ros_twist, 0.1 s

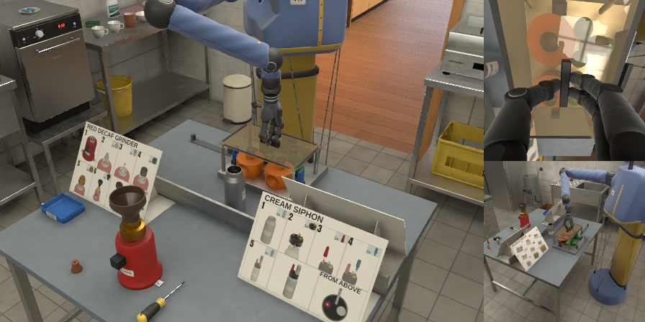R 534 -258 197, -2 2 -100, -70 71 3, 10, tips 0 -16 176, 15 16 178, -15 16 178. Base. Camera 2202 -681 1192, -83 15 -54, 18 98 -1

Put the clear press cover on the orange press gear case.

twist: {linear: {x: -0.002, y: 0.003, z: -0.025}, angular: {x: 0.00, y: 0.00, z: 0.00}}
gripper: {position: 0.000}
thumb: {thumb_x: 0.000, thumb_y: 0.000, thumb_z: 0.000}
index: {index_x: 0.000, index_y: 0.000, index_z: 0.000}
middle: {middle_x: 0.000, middle_y: 0.000, middle_z: 0.000}
cmd_vel: {linear: {x: 0.000, y: 0.000}, angular: {z: 0.00}}
